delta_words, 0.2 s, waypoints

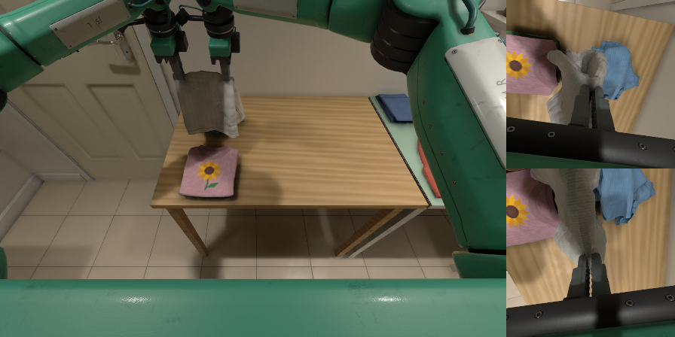R -78 315 576, 0 99 17, 2 -17 99, 4. L -213 315 581, -1 98 17, 2 -17 98, 5. Base. Head 0 53. Camera 602, 0 80 60, 100 0 0

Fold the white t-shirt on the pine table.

R left 3 down 11 away 9 tipaway 3 ccw 1 close 2 L left 3 down 11 away 7 tipaway 3 ccw 1 close 2 B500500500 E499500
